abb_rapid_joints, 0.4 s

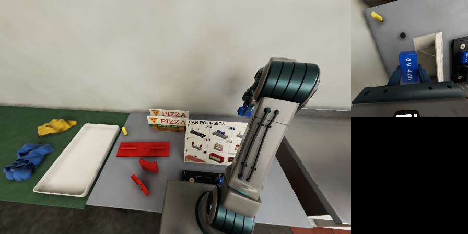R joints 13 29 -12 88 7 63 68, 568 -203 287, 0 0 -100, -100 9 0, 41. Torso joints 590. Base. Camera 4 158 782, 68 8 -73, 11 -99 0
MoveAbsJ [13.4,29.2,-12.1,88.0,6.9,63.3,68.4], vmax, fine, tool0;
g_MoveTo 41.5;
Set_torso [590.3];
Set_base [0.0,0.0,0.0];

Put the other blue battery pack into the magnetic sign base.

MoveAbsJ [6.8,11.6,-13.3,107.6,3.3,61.1,77.4], vmax, fine, tool0;
g_MoveTo 31.3;
